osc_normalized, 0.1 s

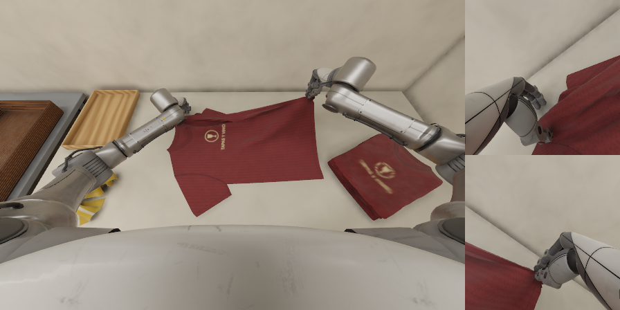R 684 -322 198, 17 0 -99, 99 0 17, 0, tips 17 40 135, 25 53 135, 8 52 136, -11 51 132. L 725 246 21, 2 0 -100, -100 0 -2, 49, tips 13 -18 134, 25 -83 135, 6 -84 135, -11 -84 132. Base. Head 0 60. Camera 123 -1 675, 49 0 -87, 0 -100 0

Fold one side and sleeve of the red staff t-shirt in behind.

[0.000, 0.000, 0.000, 0.000, 0.000, 0.000, 1.00, 0.000, 0.000, 0.000, 0.000, 0.000, 0.000, 0.000, 0.000, 0.000, 0.000, 0.000, 0.000, -0.003, 0.001, -0.012, 0.000, 0.000, 0.000, 0.05, 0.000, 0.000, 0.000, 0.000, 0.000, 0.000, 0.000, 0.000, 0.000, 0.000, 0.000, 0.000, 0.000, 0.000, 0.000, 0.000, 0.000]
